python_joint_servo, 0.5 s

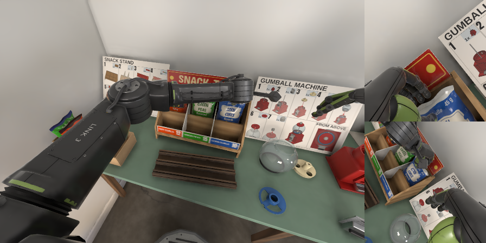R joints 111 85 -77 120 -77 81 -168, 378 -323 337, 0 1 -100, 89 46 0, 96, tips 15 -12 123, 21 106 124, 4 106 125, -13 107 122, -28 104 102. L joints 91 -4 -93 68 35 -68 78, 632 -133 217, 37 -4 -93, -92 12 -37, 27, tips 15 -26 124, 21 -68 125, 4 -67 125, -12 -68 122, -27 -70 109. Torso joints 460. Base. Head 9 45. Camera 104 9 582, 70 11 -71, 16 -99 0
right.servo_j([1.935, 1.487, -1.339, 2.093, -1.347, 1.421, -2.935])
right.gripper.move(0.096)
right.move_thumb(0.015, -0.012, 0.123)
right.move_index(0.021, 0.106, 0.124)
right.move_middle(0.004, 0.106, 0.125)
right.move_ring(-0.013, 0.107, 0.122)
right.move_little(-0.028, 0.104, 0.102)
left.servo_j([1.589, -0.069, -1.622, 1.192, 0.609, -1.180, 1.368])
left.gripper.move(0.027)
left.move_thumb(0.015, -0.026, 0.124)
left.move_index(0.021, -0.068, 0.125)
left.move_middle(0.004, -0.067, 0.125)
left.move_ring(-0.012, -0.068, 0.122)
left.move_little(-0.027, -0.070, 0.109)
torso.move(0.460)
base.move(0.000, 0.000, 0.000)
head.move(0.158, 0.787)

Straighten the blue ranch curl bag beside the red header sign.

left.servo_j([1.566, -0.066, -1.632, 1.202, 0.584, -1.177, 1.388])
left.move_thumb(0.015, -0.025, 0.124)
left.move_middle(0.004, -0.068, 0.125)
left.move_little(-0.027, -0.069, 0.109)
